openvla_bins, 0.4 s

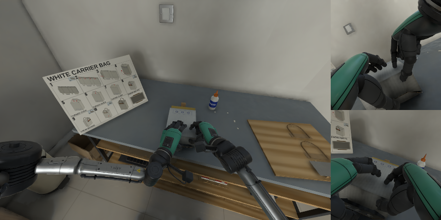R 115 107 553, -41 34 85, 13 -90 42, 24, tips 16 20 124, 16 75 125, 6 44 67, -10 41 60, -21 40 55. L 73 118 553, 42 13 90, -17 98 -6, 86, tips 15 4 124, 21 -97 125, 4 -97 125, -13 -97 121, -27 -98 106. Base. Head 0 34. Camera 526, 0 -74 -68

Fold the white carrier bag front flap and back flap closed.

128 128 128 128 128 128 57 128 128 128 127 129 128 128 128 130 128 128 130 128 128 129 130 118 135 111 128 129 197 128 126 128 128 128 128 128 128 128 128 128 128 128 128 128 128 128 128 128 128
